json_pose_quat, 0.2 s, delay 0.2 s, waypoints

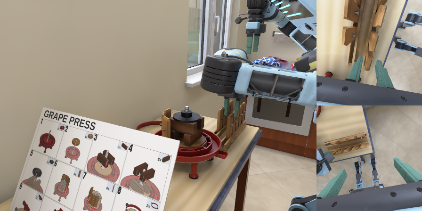R 412 -130 1175, 0 0 -100, 0 -100 0, 110. L 414 98 934, 0 0 -100, -100 -1 0, 30. Base. Camera 149 1008 1264, 55 -78 -31, -82 -57 -1
{"right": {"position": [0.412, -0.130, 1.175], "rotation": [0.000, -1.000, 0.000, 0.000], "gripper": 0.110}, "left": {"position": [0.414, 0.098, 0.934], "rotation": [0.001, 0.710, -0.704, -0.002], "gripper": 0.030}, "base": [0.000, 0.000, 0.000]}

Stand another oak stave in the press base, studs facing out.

{"left": {"position": [0.415, 0.098, 0.915], "rotation": [0.002, 0.710, -0.704, 0.000], "gripper": 0.000}}
